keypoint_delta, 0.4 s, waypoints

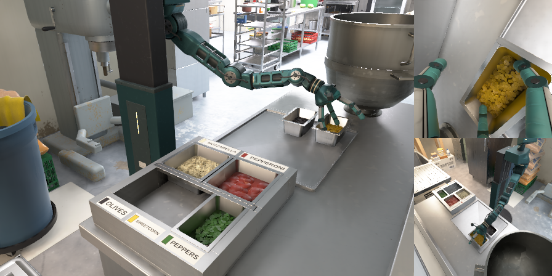R 503 511 1098, 46 82 -35, -65 58 50, 136, tips 0 -82 152, 63 37 156, -63 37 156. Base. Camera 1446, 0 46 89, 100 1 0

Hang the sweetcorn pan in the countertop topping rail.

R500486500508494494493507506t500500500i528516485m471517484 B500500500
